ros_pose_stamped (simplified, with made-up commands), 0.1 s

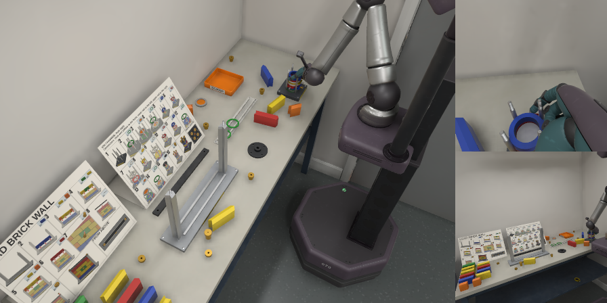R 458 -164 102, 68 -14 -72, -22 -98 -1, 42, tips 15 8 124, 15 85 126, 7 44 66, -11 42 58, -22 41 53. Base. Camera -4 1250 1258, 33 -56 -76, -86 -51 0
pose: {position: {x: 0.4584, y: -0.1641, z: 0.1021}, orientation: {x: 0.923, y: -0.102, z: 0.370, w: 0.036}}
gripper: {position: 0.0421}
thumb: {thumb_x: 0.0152, thumb_y: 0.0076, thumb_z: 0.1244}
index: {index_x: 0.0149, index_y: 0.0849, index_z: 0.1256}
middle: {middle_x: 0.0067, middle_y: 0.0443, middle_z: 0.0658}
ring: {ring_x: -0.0105, ring_y: 0.0424, ring_z: 0.0576}
little: {little_x: -0.0222, little_y: 0.0411, little_z: 0.0527}
base: {forward: 0.0000, left: 0.0000, turn_left: 0.000}

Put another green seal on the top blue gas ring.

pose: {position: {x: 0.4585, y: -0.1644, z: 0.1033}, orientation: {x: 0.923, y: -0.102, z: 0.370, w: 0.036}}
gripper: {position: 0.0424}
thumb: {thumb_x: 0.0153, thumb_y: 0.0078, thumb_z: 0.1243}
index: {index_x: 0.0149, index_y: 0.0864, index_z: 0.1255}
middle: {middle_x: 0.0067, middle_y: 0.0444, middle_z: 0.0716}
ring: {ring_x: -0.0105, ring_y: 0.0408, ring_z: 0.0631}
little: {little_x: -0.0211, little_y: 0.0393, little_z: 0.0578}
